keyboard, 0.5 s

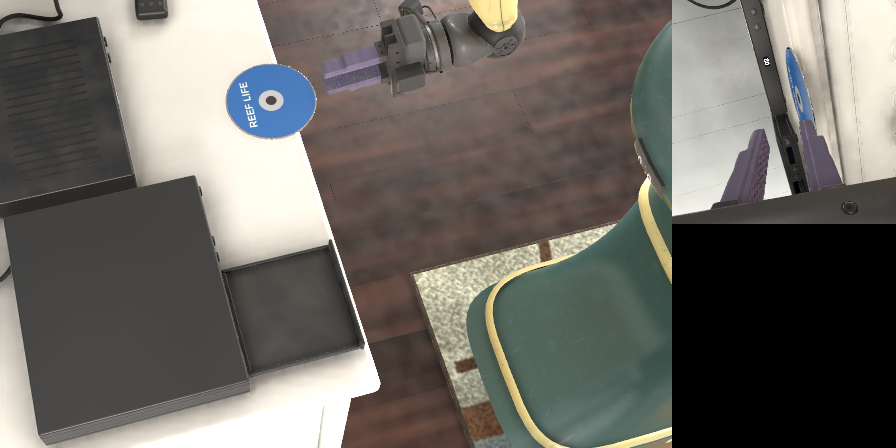R 49 1063 760, -95 14 -27, 14 99 4, 28. Camera 1096, 4 89 46, 100 -5 0

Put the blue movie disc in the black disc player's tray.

> a26 f29 s7 k2 j7
